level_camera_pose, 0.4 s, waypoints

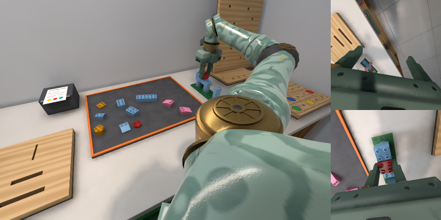R 197 304 646, -2 100 2, 90 0 43, 31. L -347 153 -94, 0 100 1, -29 0 -96, 110. Base. Head -73 39. Camera 389, 0 64 77, 100 0 0
R549576412498600502590500543031 L413538226500600501471500404110 B500500500 E500500

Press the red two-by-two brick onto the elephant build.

R549577411498600502590500543000 L413538226500600500471500404110 E501500
